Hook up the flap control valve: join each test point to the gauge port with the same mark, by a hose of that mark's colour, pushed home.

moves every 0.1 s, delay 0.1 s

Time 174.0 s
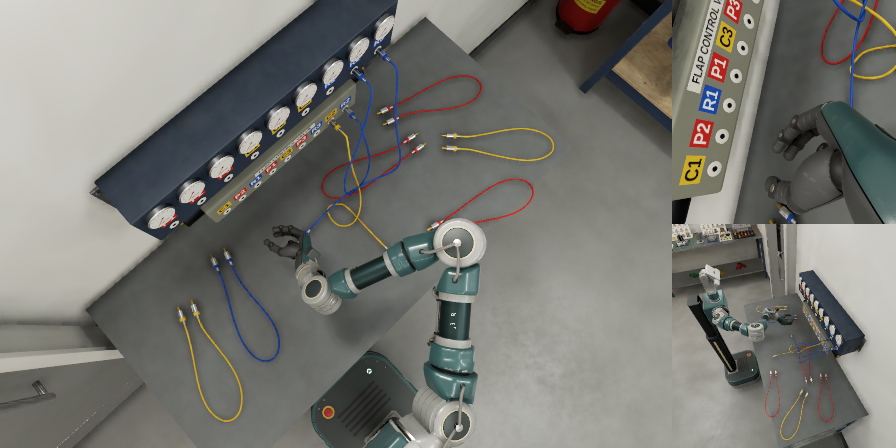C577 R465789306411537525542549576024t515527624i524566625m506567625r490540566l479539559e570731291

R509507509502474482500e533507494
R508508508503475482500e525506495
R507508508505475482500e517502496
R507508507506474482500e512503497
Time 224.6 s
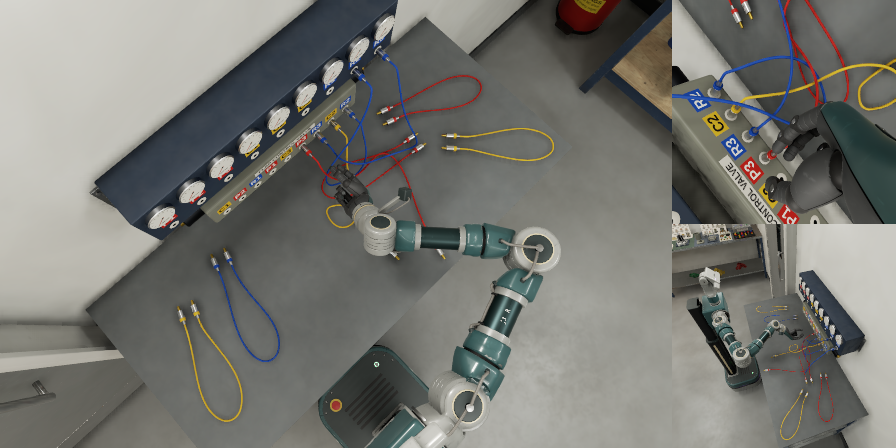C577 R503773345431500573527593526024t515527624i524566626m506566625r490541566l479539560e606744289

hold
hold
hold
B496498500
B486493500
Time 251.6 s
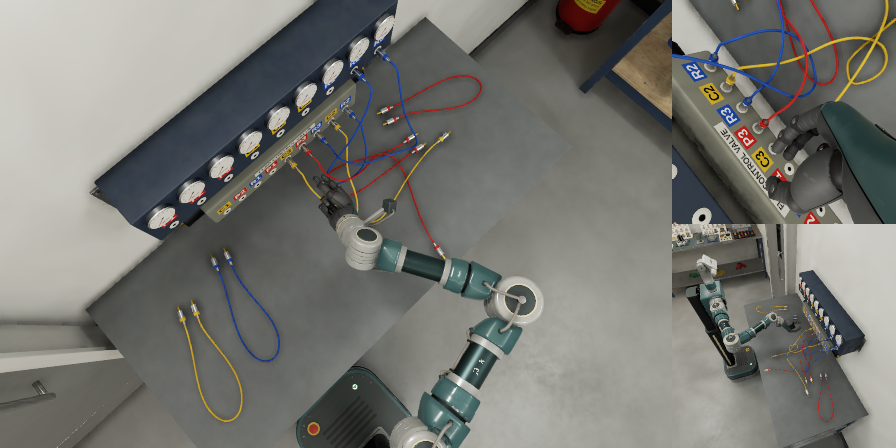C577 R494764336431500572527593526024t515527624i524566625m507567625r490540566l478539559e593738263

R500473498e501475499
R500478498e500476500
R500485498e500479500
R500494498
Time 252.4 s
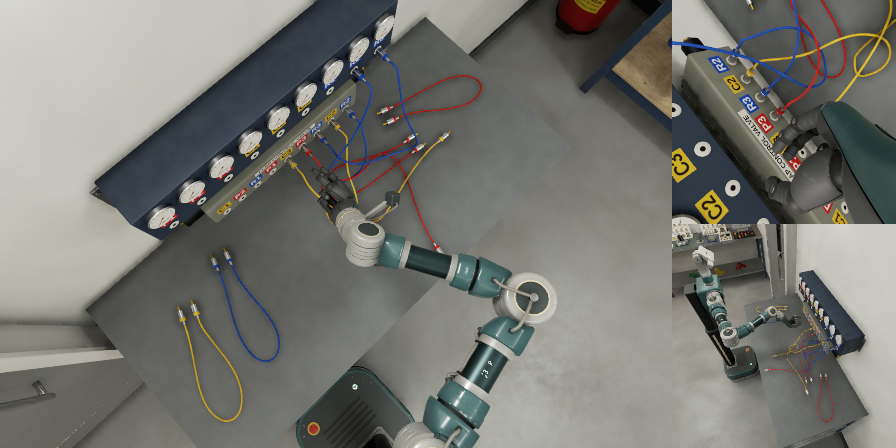C577 R494752336431500572527593526024t515527624i524566625m507567625r490540566l478539559e593725263

hold
B500498500
B500495500
R500499499 B500490500
B500484500
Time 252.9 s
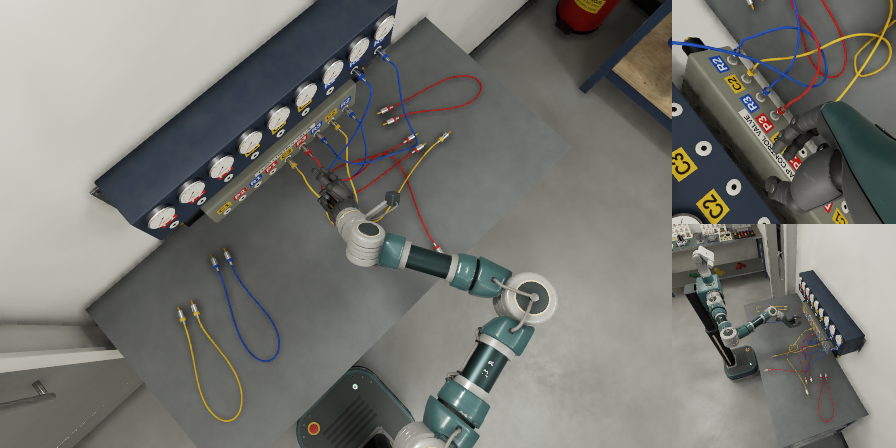C577 R494752336431500572527593526024t515527624i524566625m507567625r490540566l478539560e593725263

B499479500
B499475500
B499471500
B500466500
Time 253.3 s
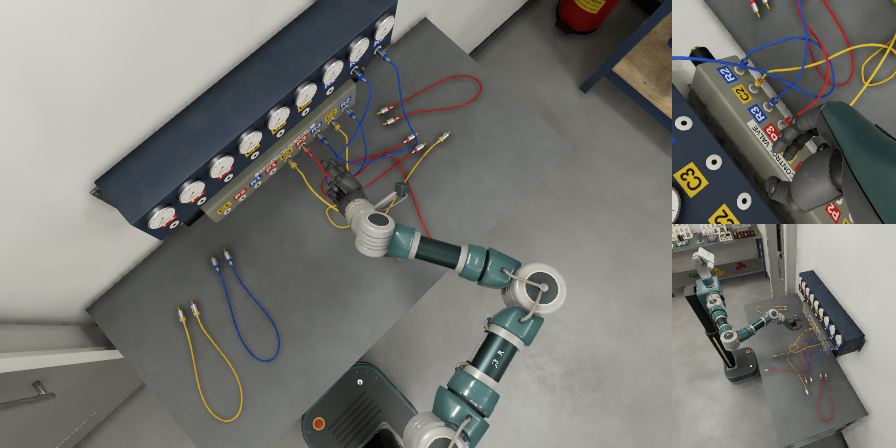C577 R500752342431500572527593526024t515527624i524566625m507567625r490540566l478539559e599725268

B500462500
B500459500
B500457500
B500454500
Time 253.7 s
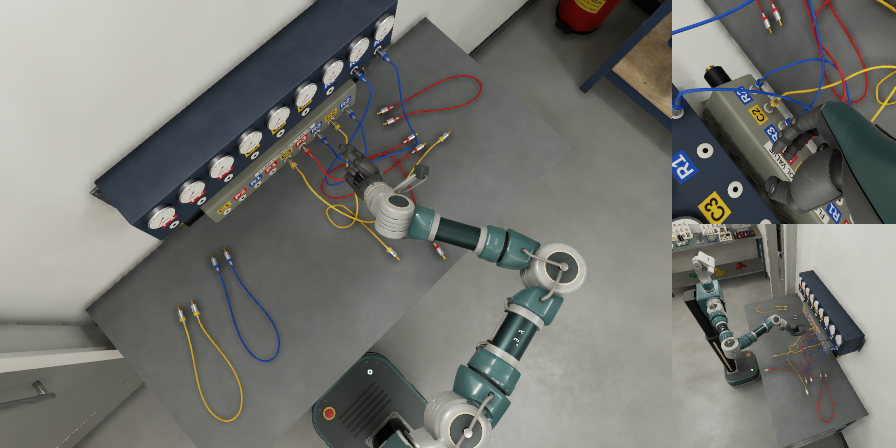C577 R510752352431500572527593526024t515527624i524566625m507567625r490540566l478539560e609725278

B499452499
B499449499
B499448500
B500447500
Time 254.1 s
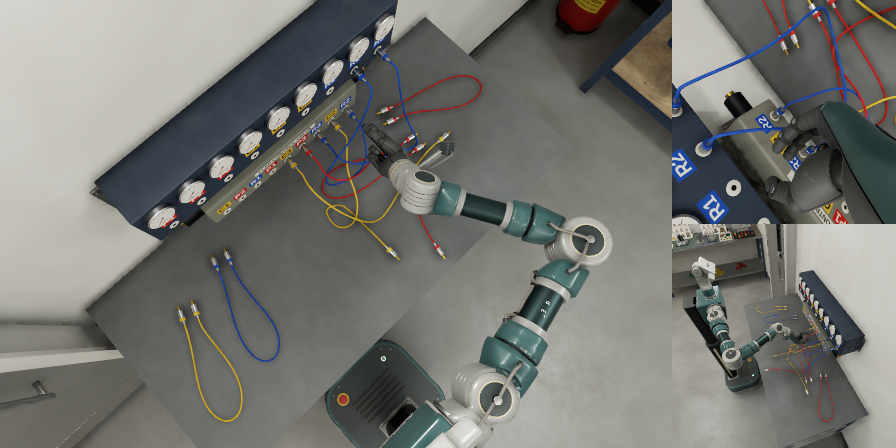C577 R524752365431500572527593526024t515527624i524566625m507567625r490540566l478539560e623725291

B500447500
B500447499
B499448500
B499449500
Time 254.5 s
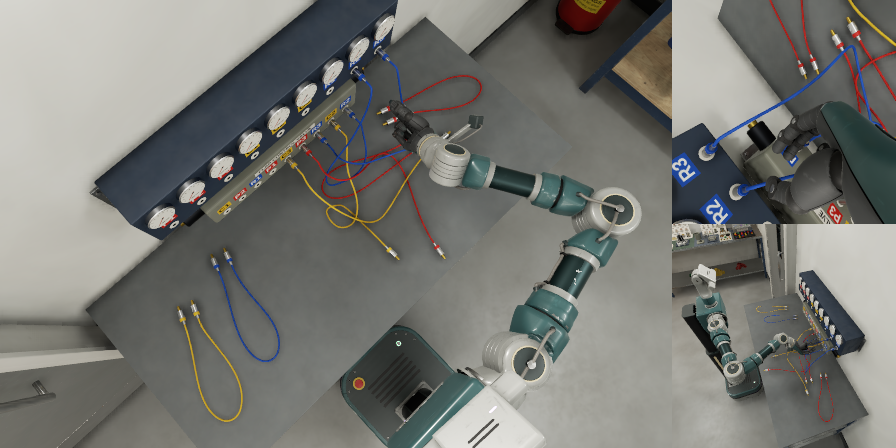C577 R540752379431500572527593526024t515527624i524566625m507567625r490540566l478539559e639725306

B499450500
B500452500
B499454500
B499458500
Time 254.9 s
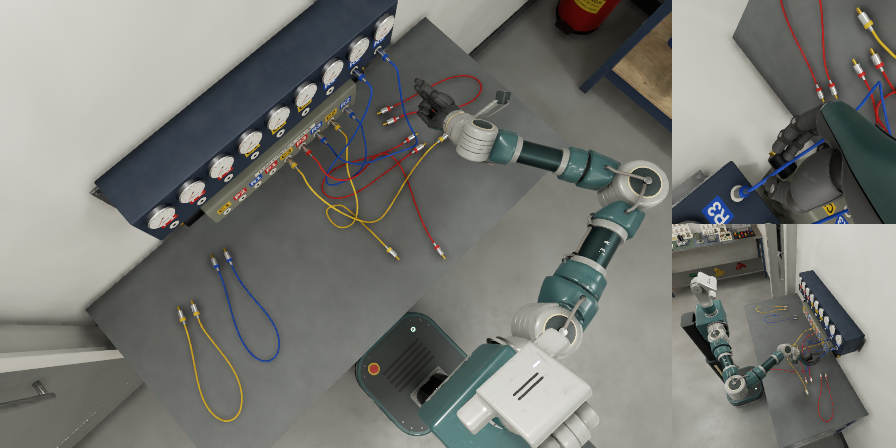C577 R555752393431500572527593526024t515527624i524566625m507567625r490540566l478539559e653725319

B499461500
B500465499
B500468500
B500473500
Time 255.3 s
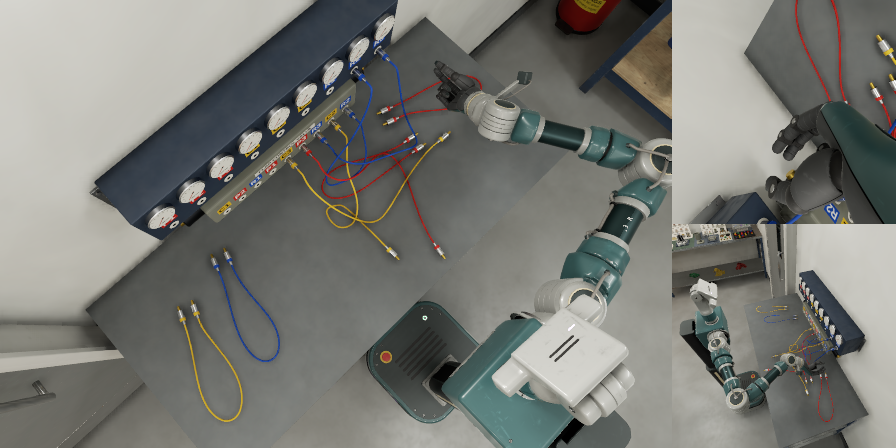C577 R566752404431500572527593526024t515527624i524566625m507567625r490540566l478539559e665725330

B500477500
B500482500
B500487500
B500492500
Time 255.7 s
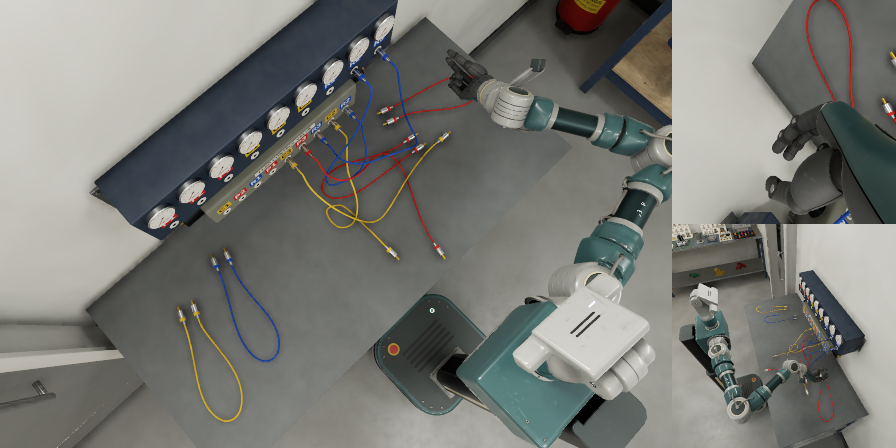C577 R574752411431500572527593526024t515527624i524566625m507567625r490540566l478539560e672725337

hold
hold
hold
hold
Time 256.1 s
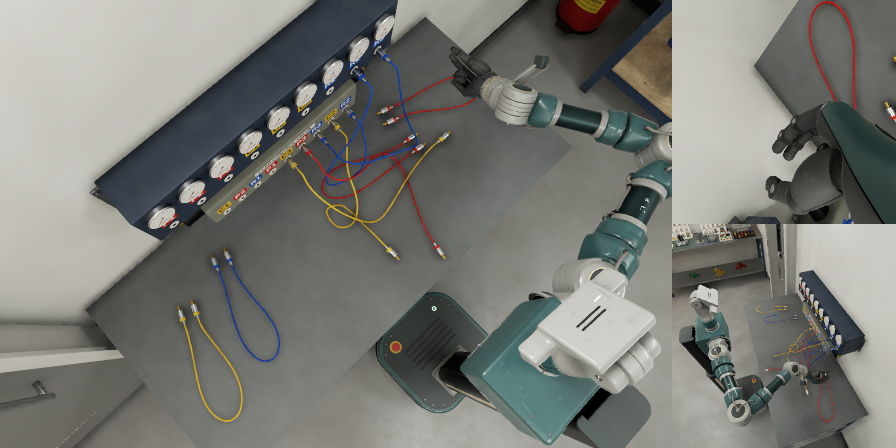C577 R575752412431500572527593526024t515527624i524566625m507567625r490540566l478539560e674725338

hold
R502500497500500499500
R506504489499503494500
R510510480497506488500
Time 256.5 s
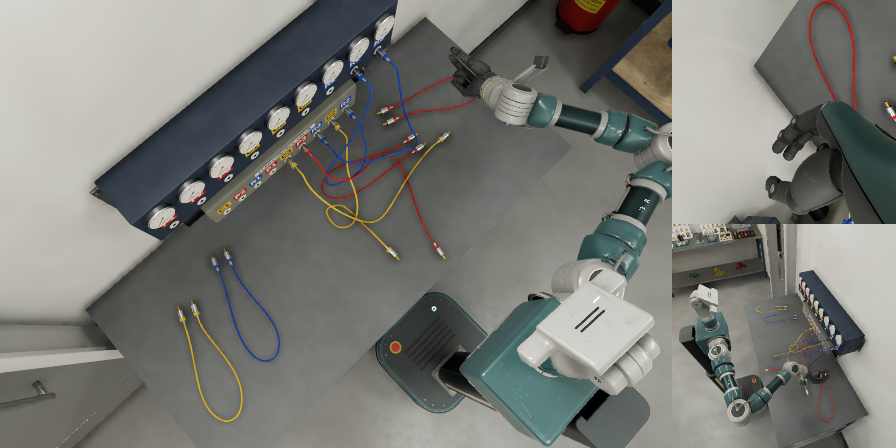C577 R575752412431500572527593526024t515527624i524566625m507567625r490540566l478539560e674725338

R510520475494510481500
R508528476491512476500
R503531479488513474500
R501530482485514474500
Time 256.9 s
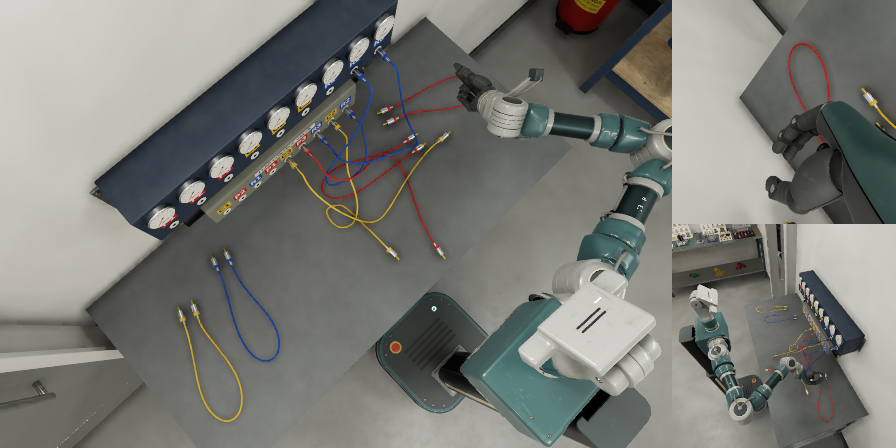C577 R580760404442520579550585515024t515527624i524566625m507567625r490540566l478539559e670725341

R499528484482515476500
R499527486480515478500e453496519
R498527488478514480500e453496516
R498526489476514482500
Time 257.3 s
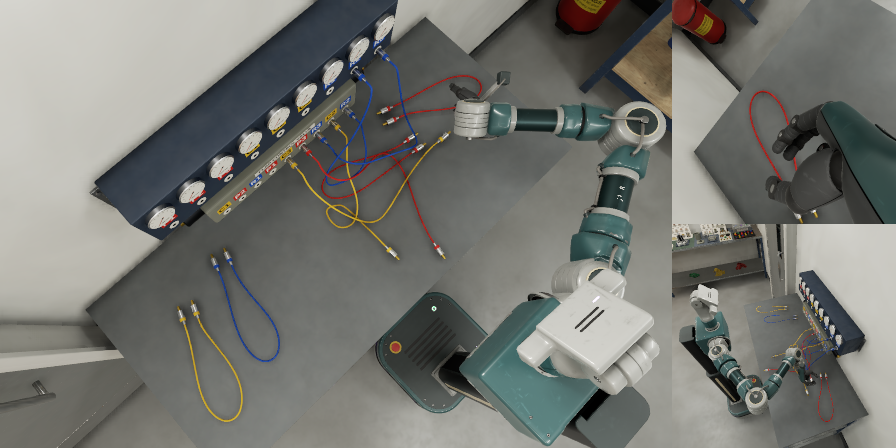C577 R581773398470554579575564485024t515527624i524566625m507567625r490540566l478539560e653724350

R497527490474514485500
R497528491473514488500
R498531492472514491500e460506506
R499532492472514493500e459502504
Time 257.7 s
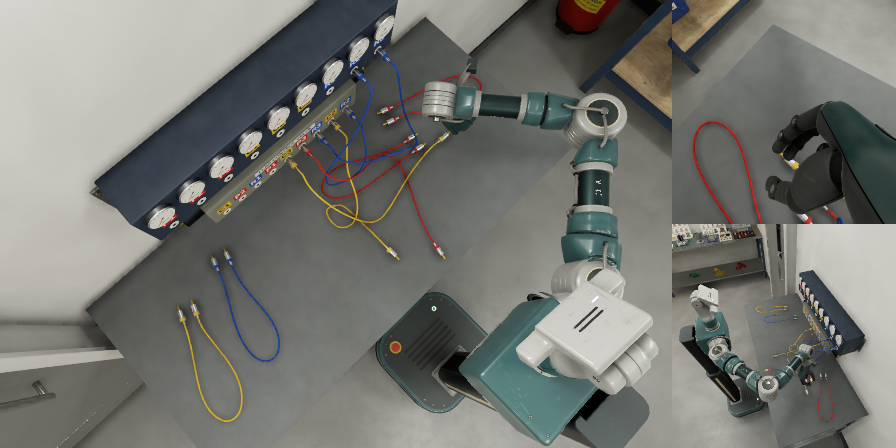C577 R581786394498582558581535453024t515527624i524566625m507567625r490540566l478539559e635725354

R499535493471514496500e459508501
R498538493472513499500e463522498
R499541493476511502500
R500541493483509503500
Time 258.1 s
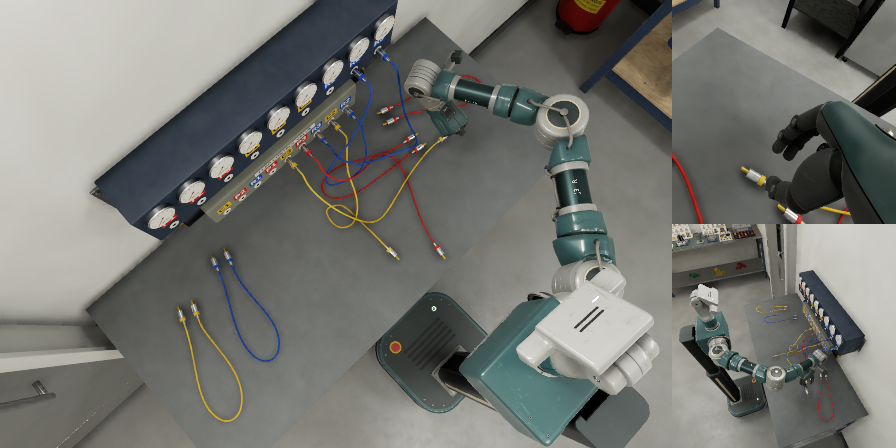C577 R581803390512598516570503428024t515527624i524566625m507567625r490540566l478539559e617732354

R501535494491505502500
R500527495
R500514497
R500505498
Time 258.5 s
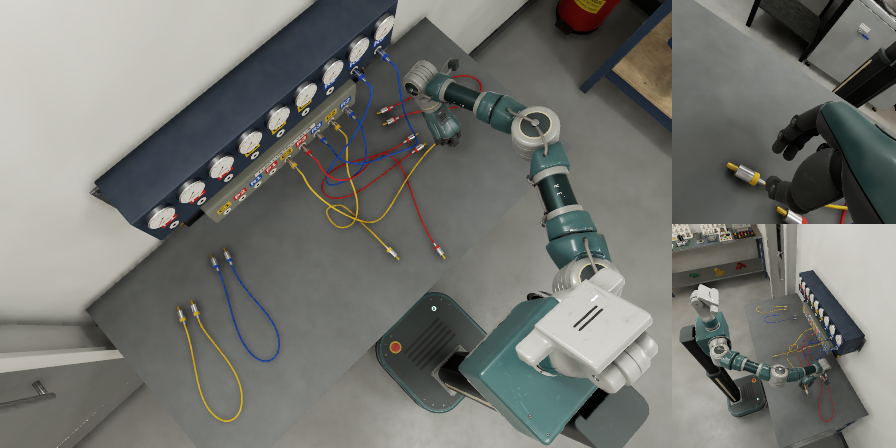C577 R581815388511599503565496424024t515527624i524566625m507567625r490540566l478539559e612739353

hold
R501499498500500500500
hold
R502502501
R505509506
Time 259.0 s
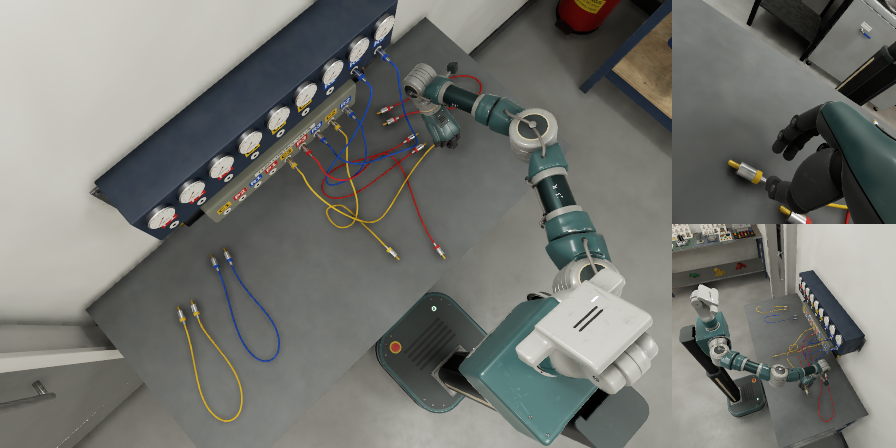C577 R581817388510599504565496424024t515527624i524566625m507567625r490540566l478539559e612740353

R507516508
R506518506
R504518503
R502516500
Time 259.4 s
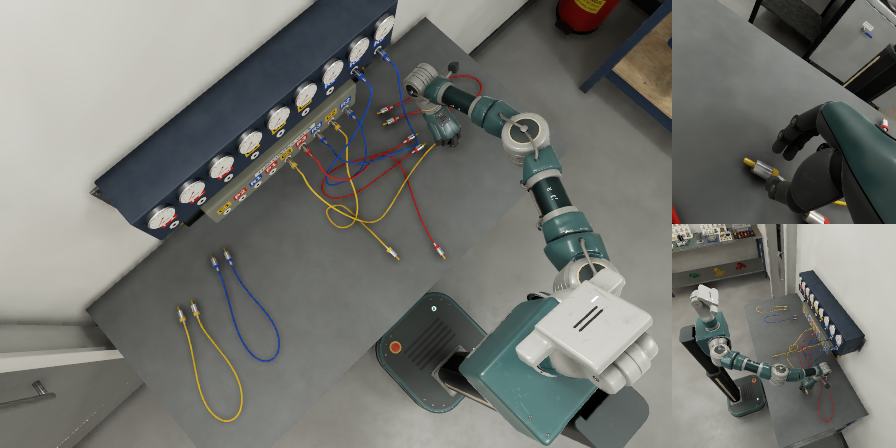C577 R583822391510599503565496424024t515527624i524566625m507567625r490540566l478539559e609743351

R501513498
R500510497
R500506498
Rt500499501
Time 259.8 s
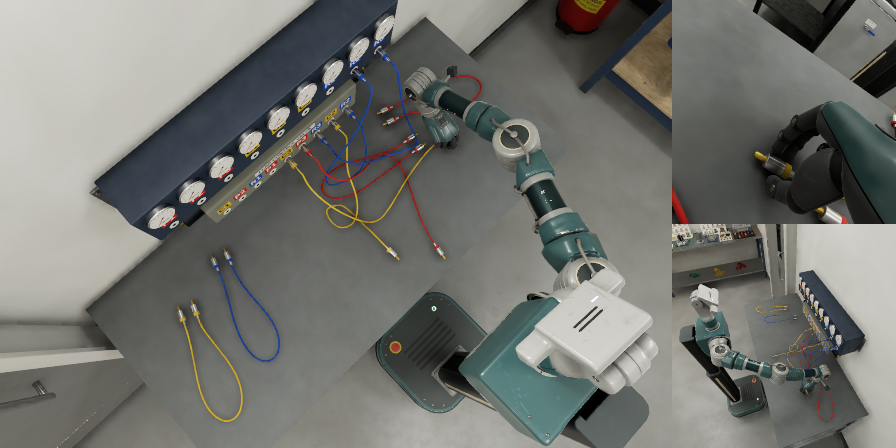C577 R583827391510599504565496424023t515528624i524566625m507567625r490540566l478539559e606747350

Rt500503499i500497499m499497499
Rt501511497i499493498m499494498r500500497l501500498
R501506497t502518495i499490498m499490497
Rt502519494i499491497m500491497r500500497l501501497
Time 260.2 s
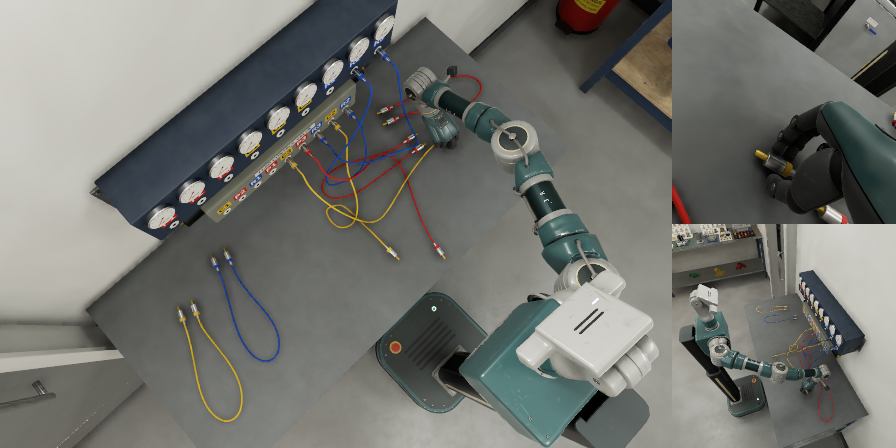C577 R583828392510599504565497424018t515530623i523563624m506564624r490540565l478539559e605747350

Rt502519493i499490497m500491497r500500497
R501503496r500500497l501500498
R501497497t502519493i498489496m499491497r500500497l500500498
R502489496t502520493i498488496m499490497r500500497l500500498
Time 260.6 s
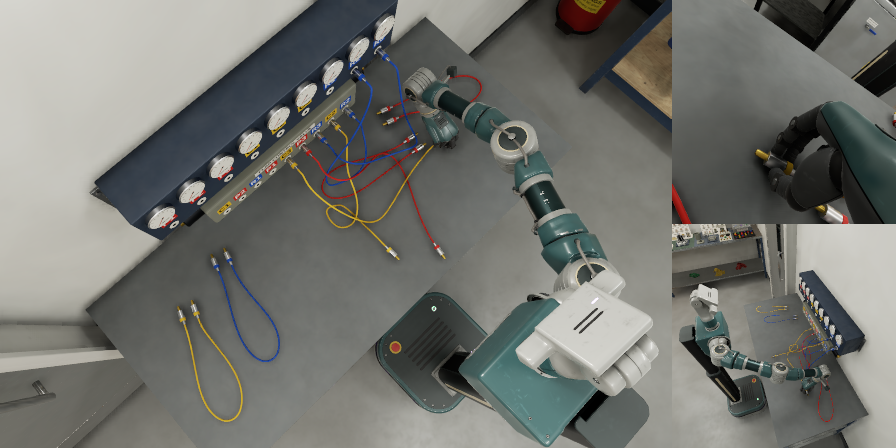C577 R583828392510599504565497424010t516536622i523561624m506561623r490540562l479540556e605748349

R507481488
R512475478t502521492i499487496m500489496r500501497l500501498
R511470467500496500500t501518493i499488496m500490496l500501498
R506466460500490500500t502522491i498487495m500489495l500501498
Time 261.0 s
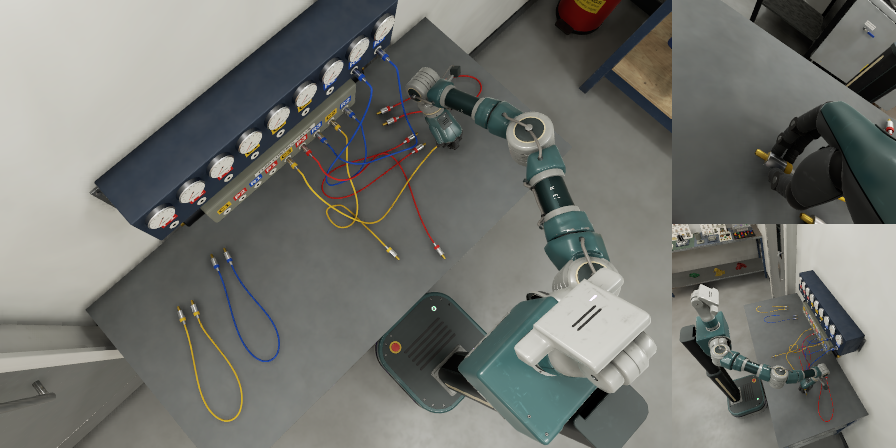C577 R585822388510599504565496424010t516536623i523561625m506561624r490540559l479540554e615742353

R494464454500482500500i498488496r499501499l500501498e527473503
R485466453500476500500e510470502
R475469454500471500500r500501499e491467502
R470473458500469500500
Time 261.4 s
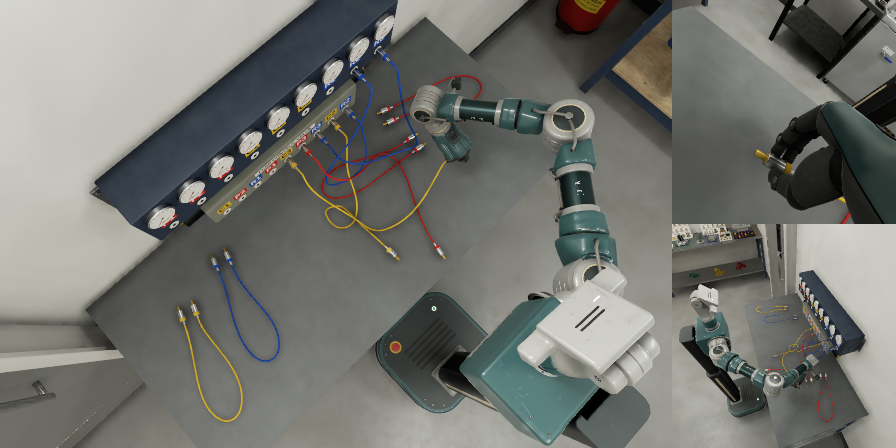C577 R583807369508599507583497444010t516535623i524560625m507560624r490541557l478542551e626728354

R467476462500468500500
R466479466500468500500r500502499e467474497
R464481469500467501500
R463482471500467501500
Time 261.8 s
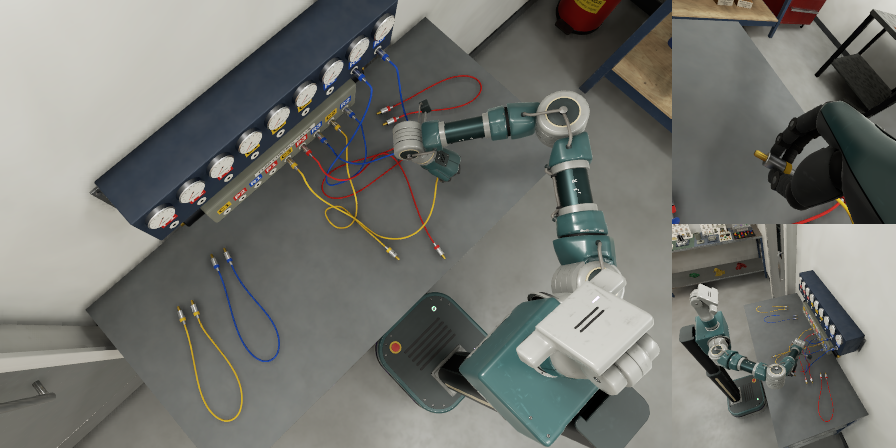C577 R572799356504599510598498480010t516535623i524560625m507560624r490542556l478542551e618721354

R461484471499468501500t502520492m499490496e463480491
R459486473499468500500t501518493i498490496m499491496e460476488
R454486475499468501500t501514495i498492497m499493497
R450487476499468501500
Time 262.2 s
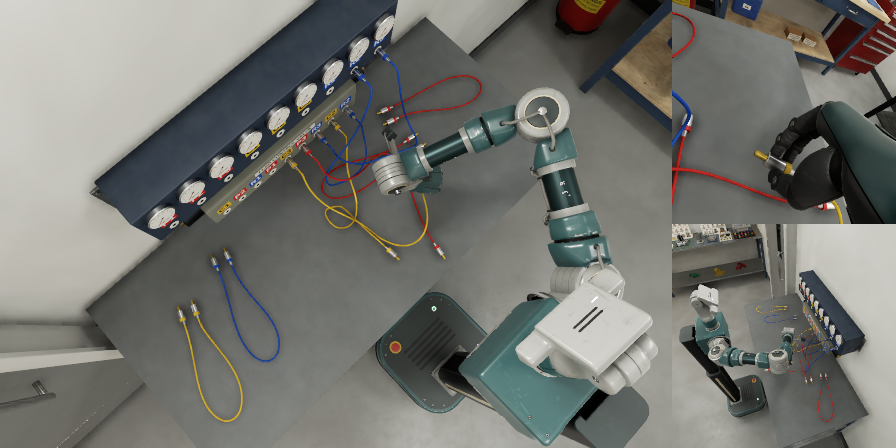C577 R556793346499599510597499525010t516535623i524560625m507561624r490543555l478542551e602711351

R446488479500471501500
R444490483500474501500
R446494489500482501500
R452498496500490501500t501516494i499491497m500492497
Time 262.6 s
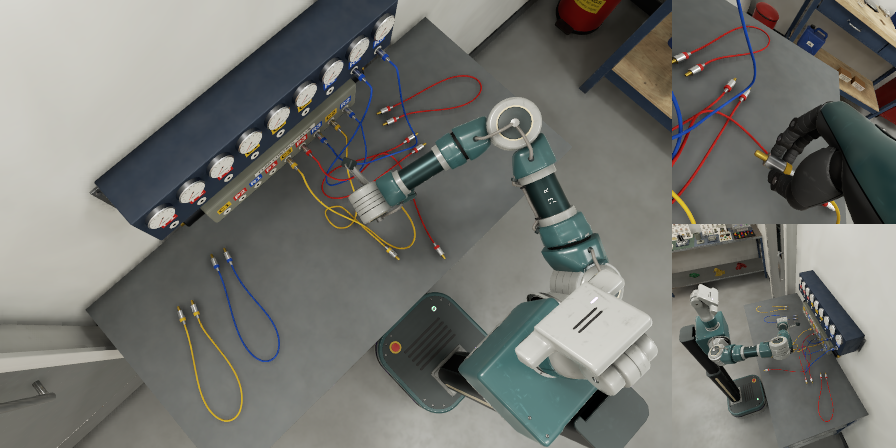C577 R535788337494600508579500561011t516535623i523560625m506561624r490543555l478542551e587708344

R463501504500496501500t501519493i499490496m500491496
R474503508t502521492i498488496m499490496
R486502507
Rt501514495i499492497m499493497
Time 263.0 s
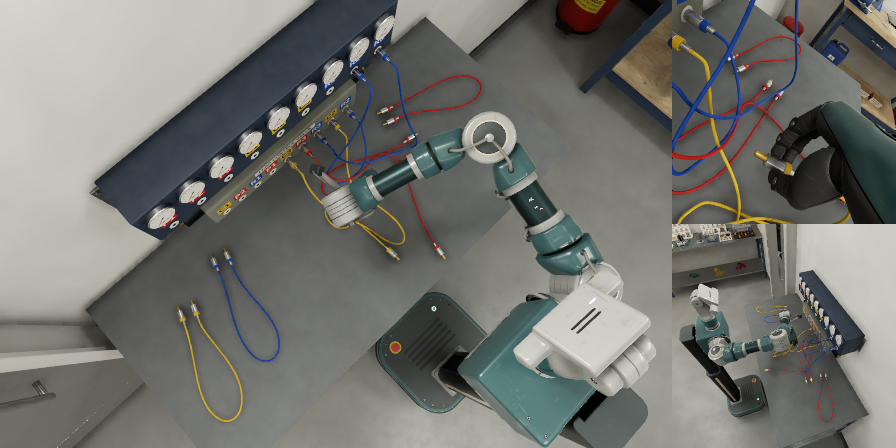C577 R519789338493600507573500569010t516535623i523560625m507560624r490543555l478542551e577710339

hold
hold
R500500499t501515495
R500499499
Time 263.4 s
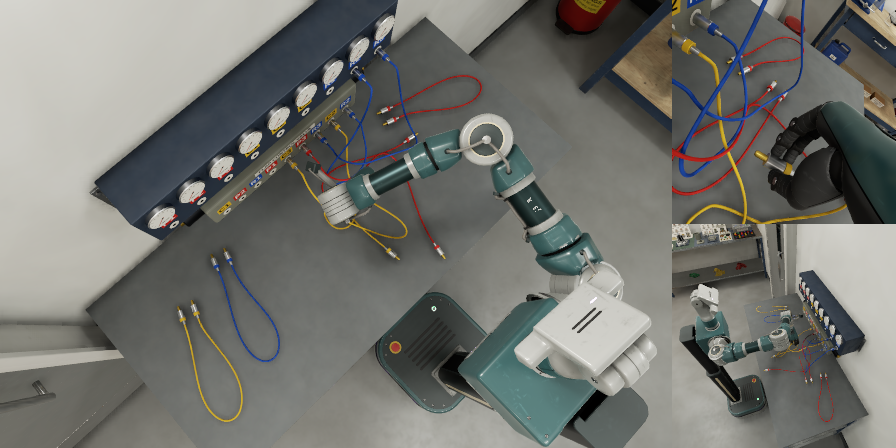C577 R517789339493599507573501569011t516535623i524560625m506560624r490543555l478542551e576711338

R500494499e498493498
R500485498e498485498
R500476498e499479499
R500474498e499478500
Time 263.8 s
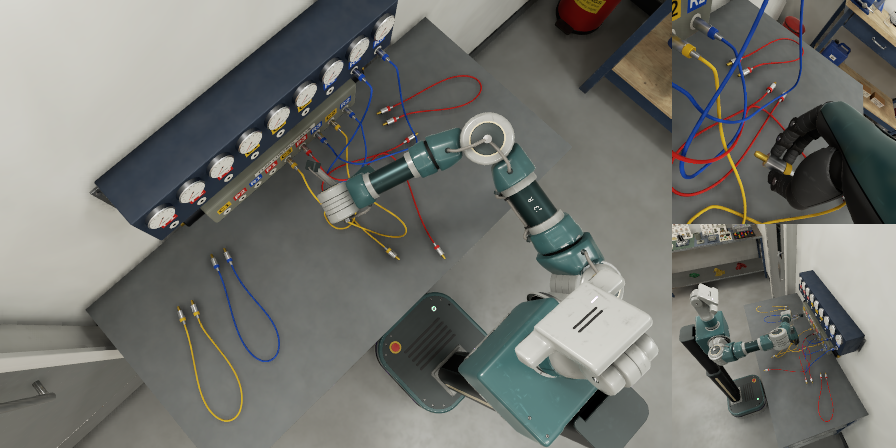C577 R517786339492599507573501569011t515534623i524560624m506560624r490543555l478542551e576708338

R500475499e499478500
R500477499e498477499
R500477498e499478499
R500479498e499481500
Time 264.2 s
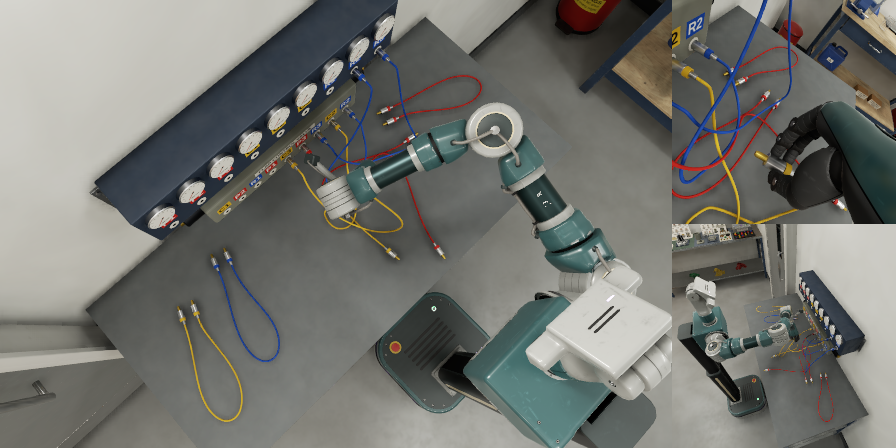C577 R517776339492599507573501569011t515534623i524560624m506560624r490543555l478542551e576698338

R501478498e499481500
R501479499e499481500
R500480499e499482500
R500486498e497485499
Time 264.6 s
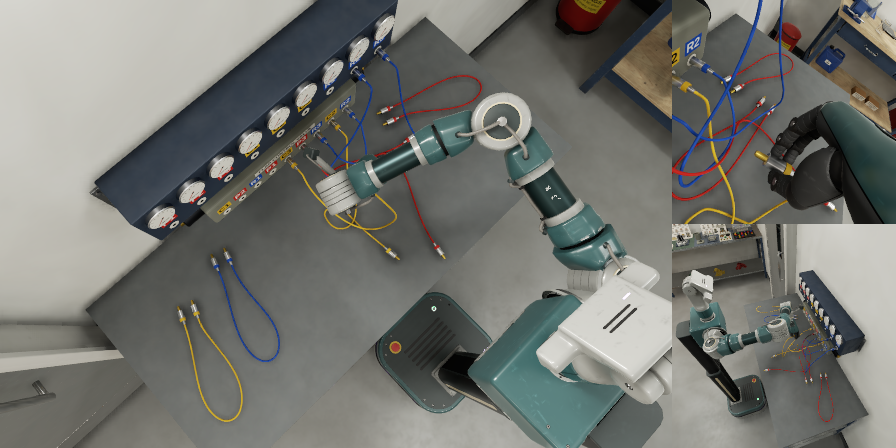C577 R517768339492599507573501569011t515534623i524560624m506560624r490543555l478542551e576690338

hold
hold
hold
hold
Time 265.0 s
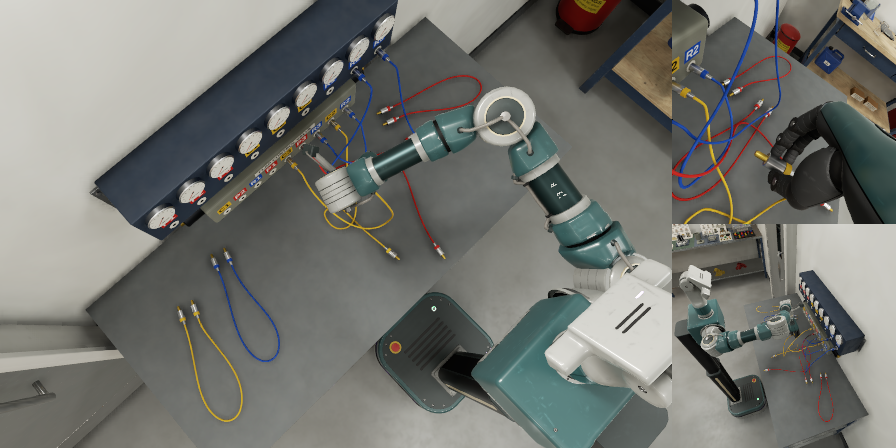C577 R517764339493599507573501569011t515534623i524560624m506560624r490543555l478542551e576686338

hold
R499489501496500504500
R497480505491500509500
R496474509485501515500t501517494m500492497
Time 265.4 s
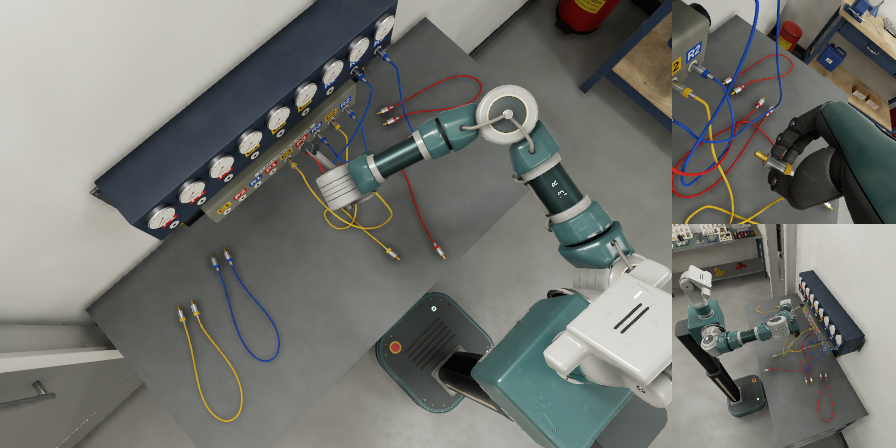C577 R517762340489599504573505568011t515534623i524560624m506560624r490543555l478542551e577685338

R495474511481501519500t501516494i499493498m500493497
R493474513479502522500
R491477514480501522500
R488482516482501520500
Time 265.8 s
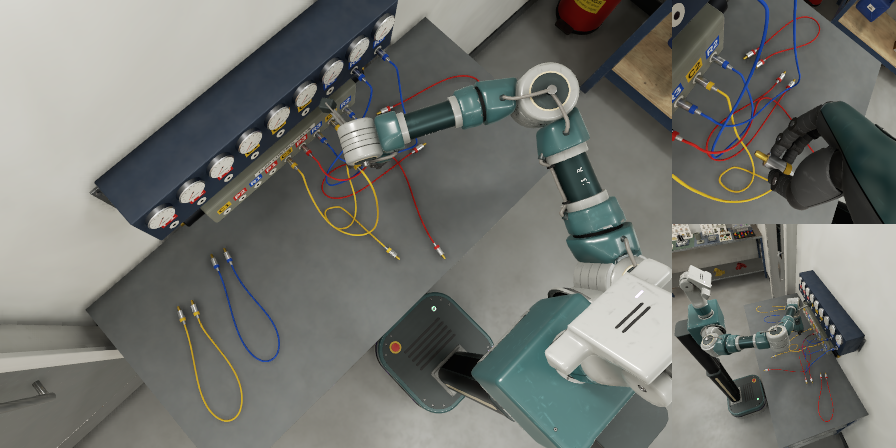C577 R513752344464591479568541561011t515535623i524560625m506561624r490543555l478542551e592683346

R485487517485501517500
R484495516489501512500
R486501513494501507500t502518494i498491497m499491496
R491503507t501515495i498492498m499492497
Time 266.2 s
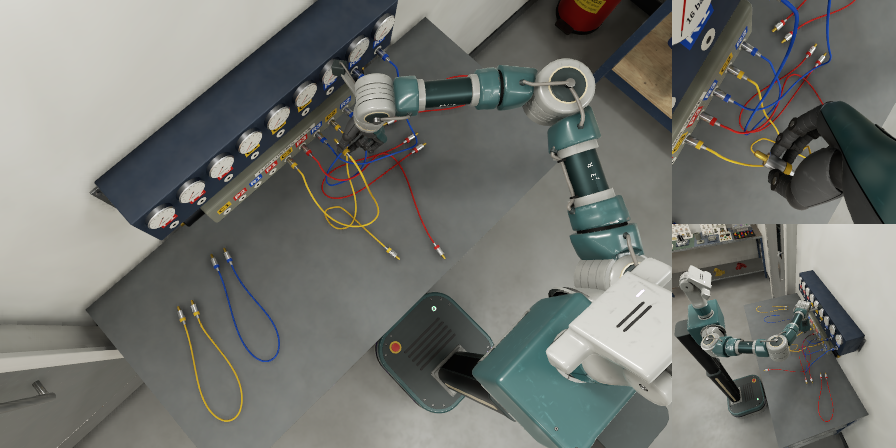C577 R507747351446576464558565550011t515535623i524560625m506561624r490543555l478542551e601688350

hold
R500499498i499492497
hold
hold
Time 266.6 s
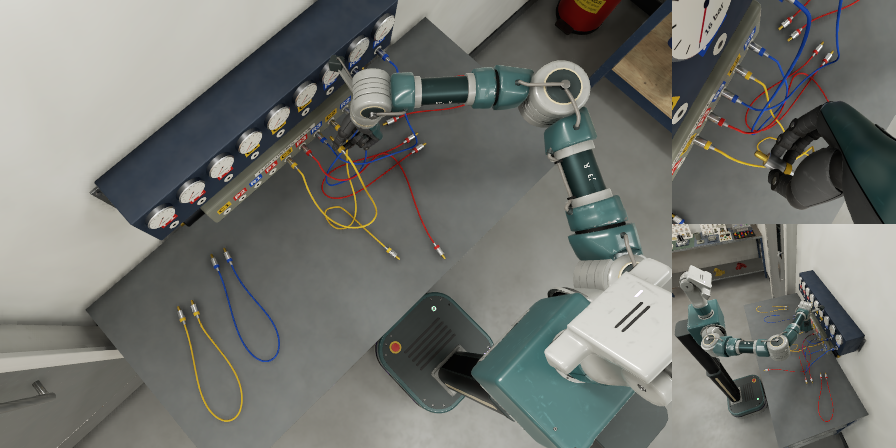C577 R505748352445575464557566549011t515535623i523560625m506560625r490543555l478542551e600690350

hold
hold
hold
hold
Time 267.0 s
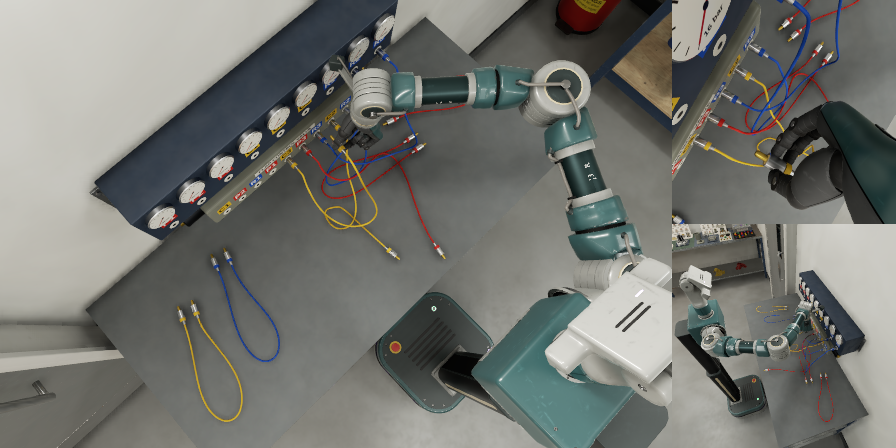C577 R505748352445575464557566549011t515535623i523560625m506560625r490543555l478542551e600690350

hold
hold
hold
hold
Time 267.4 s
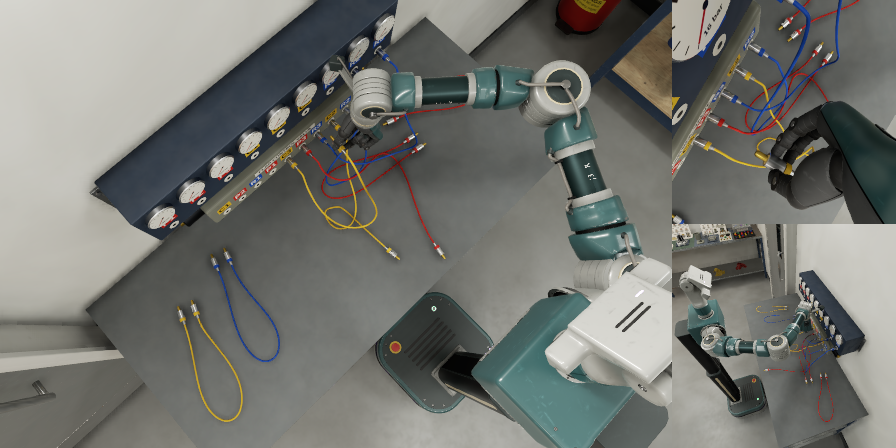C577 R505748352445575464557566549011t515535623i523560625m506560625r490543555l478542551e600690350

hold
hold
hold
hold
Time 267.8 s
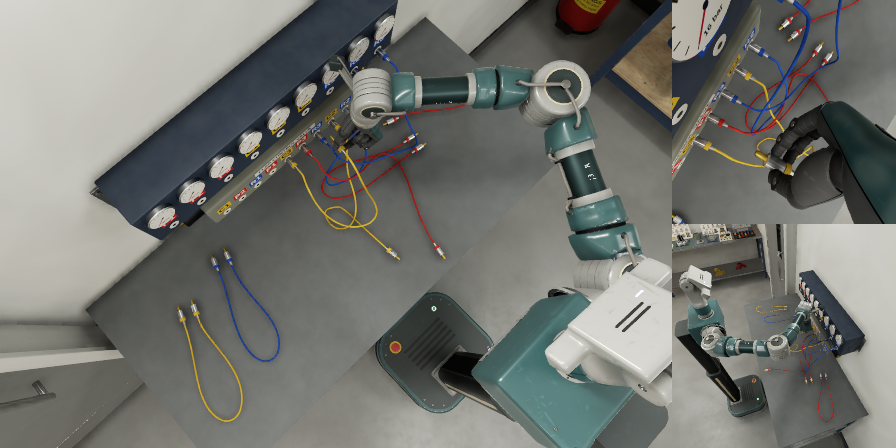C577 R505748352445575464557566549011t515535623i523560625m506560625r490543555l478542551e600690350

hold
R493500506500500501500
R485500514501500502500
R479500520
R478500521501501501500
R479499520501501501500
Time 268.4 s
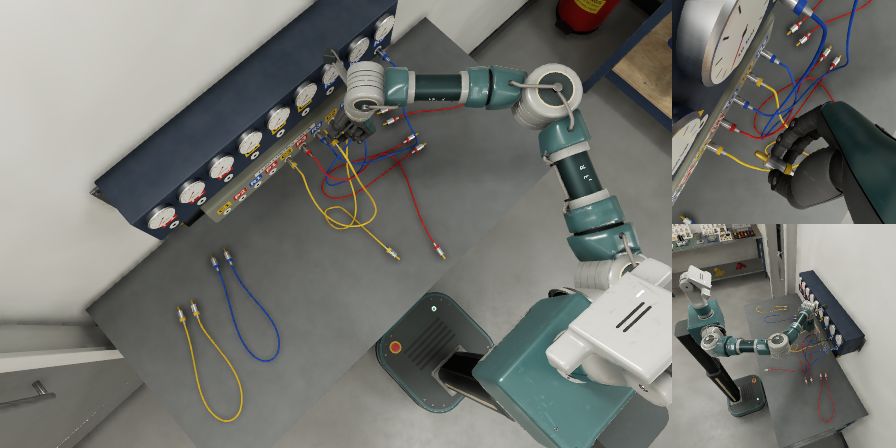C577 R500748357444574464556566550011t515535623i523560625m506560625r490543555l478542551e596691349

R482499518t502517494m500491496
R486499513
R490500509t501515495m500492496
R493499505
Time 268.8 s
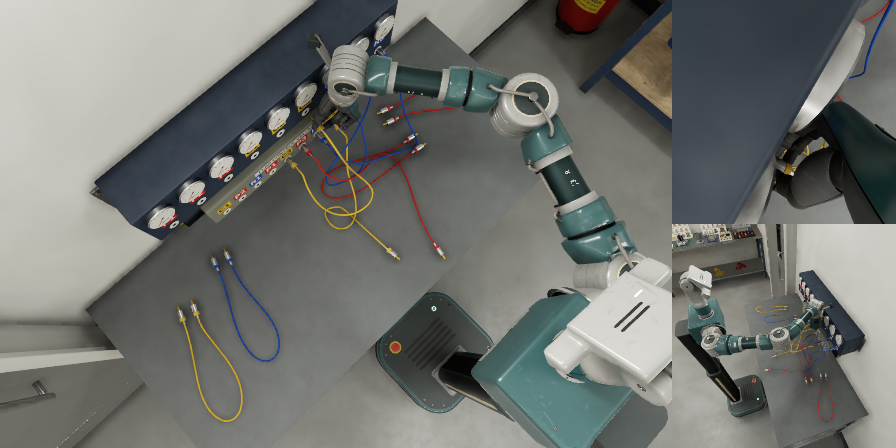C577 R492748366443574465556566550010t515535623i523560625m506560625r490543555l478542551e585693345

R495499504
R496498502
R497499501
hold
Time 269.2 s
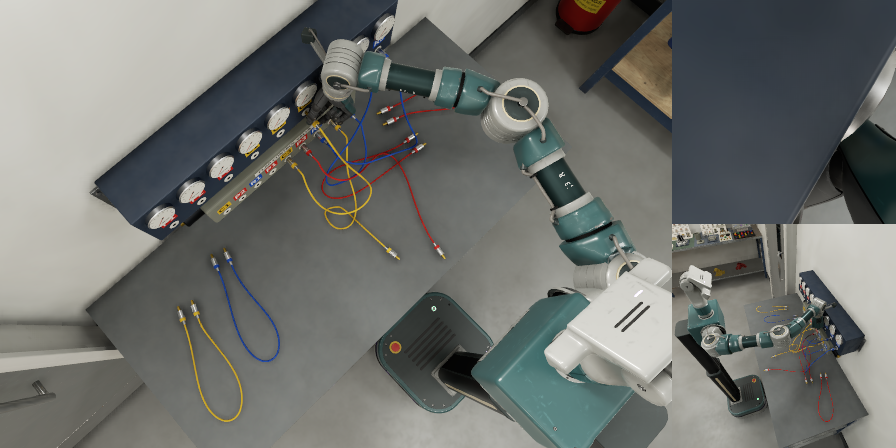C577 R490748368443574465556566550011t515535623i523560625m506560624r490543555l478542551e583693344

R499499499t502518493i499491497m500491496
Rt502521491i498490496m500490495
Rt503524490i498488496m499489495
hold
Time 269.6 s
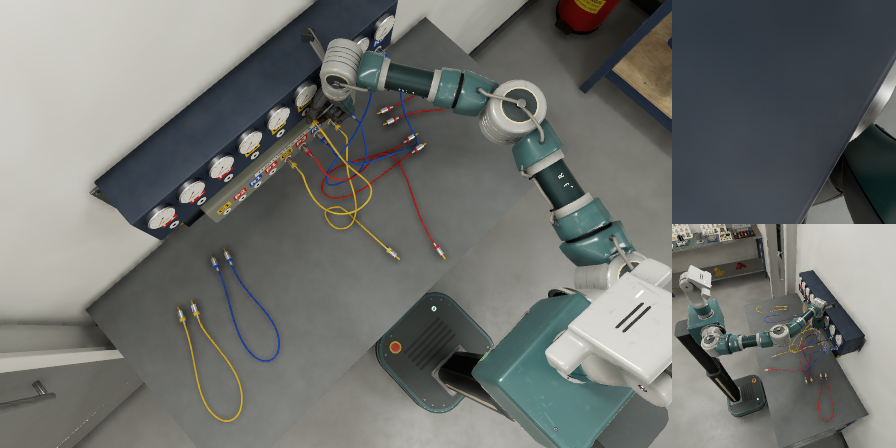C577 R490748368443574465556566550010t515535623i523560625m507560624r490543555l478542551e582693343

Rt503523490
Rt503524489m500488494
R499498499t504533483i498483493m500483491
R498498499t505534482i498482493
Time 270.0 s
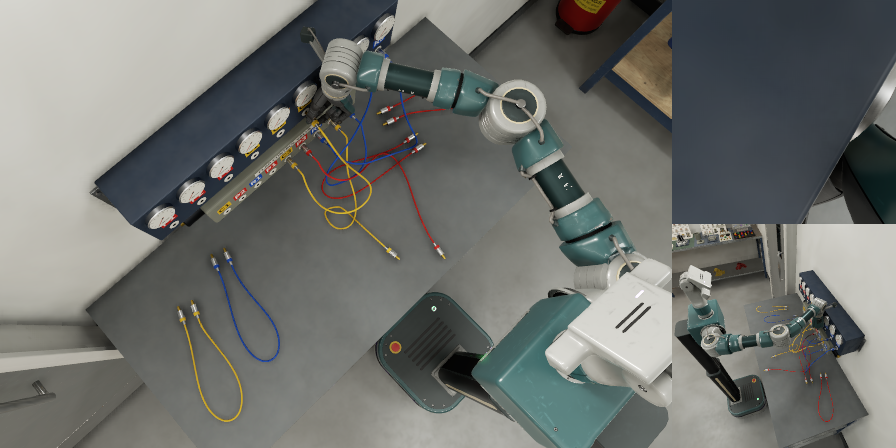C577 R490748368443574465556566550010t515535623i523561625m505560624r490543555l478542551e582693343

R496498500t505535481i497480492m499481490
R495498501
R494498502
R495498502
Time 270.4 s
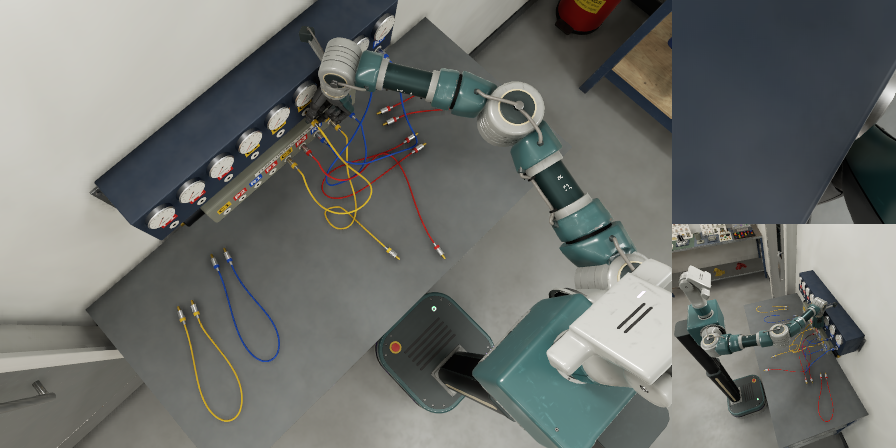C577 R489748368443574465556566550009t515536623i521561625m506560624r490543555l478542551e581693342

R495499502
R495499502
R495499502
Rt506534482i500478491
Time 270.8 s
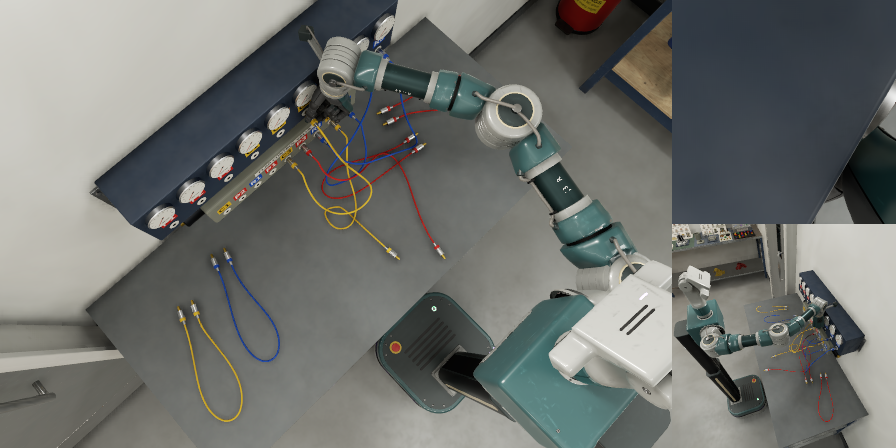C577 R489748369443574466556566550009t514537623i520561625m506560624r490543555l478542551e580694342

hold
hold
R498499500t504524490i501485495m500487495
R500499499t501506498i501497499m500497499
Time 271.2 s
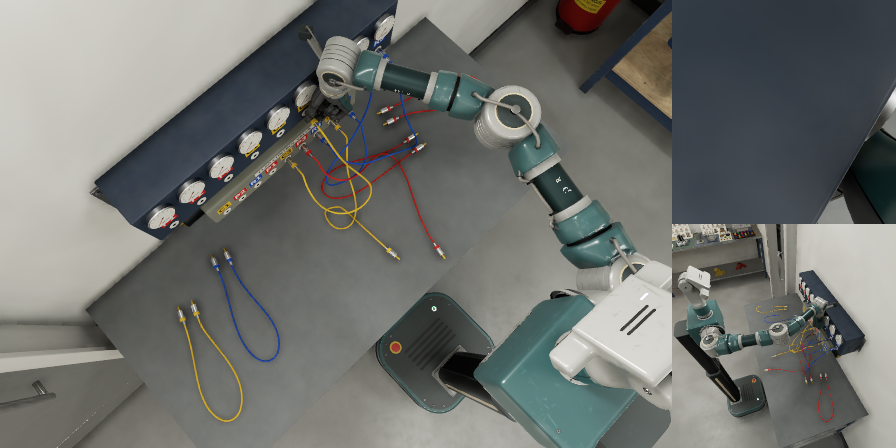C577 R489748369443574466556566550009t513537622i519561625m506560624r490543555l478542551e579694341

Rt500499500i500501500m499500500
R499499499t500499500i499501500m499501500
Rt501498500i499501500m500501499
R500499498500500500500t501498500i499502500m500502499
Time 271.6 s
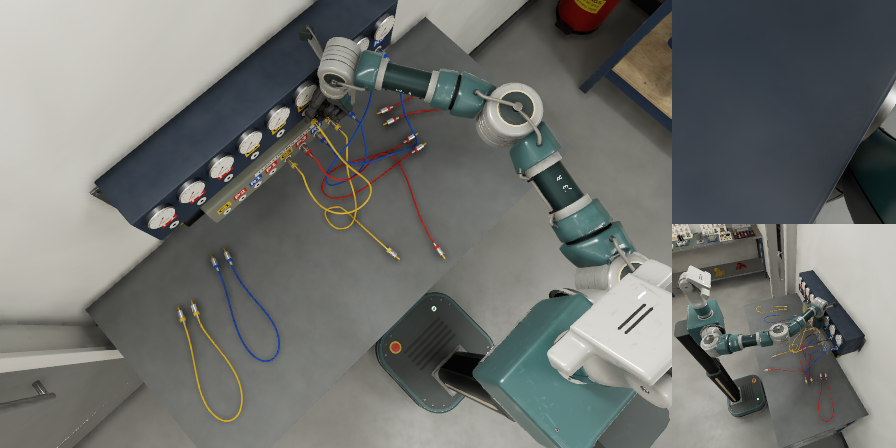C577 R489748369442574466555566550013t512535623i520563626m505563625r490543555l478542551e581694342

R503499494504504503500t501493500i500505499m500504499r500499502l500499501
R508499490508509506500t502491501i502506499m501505500r500496504l501497503
R513500485514515510500t502492502i503503500r500499505l501498505e535485515
R515500483519519514500t501497502i503500501m501501501r500499503e533483512
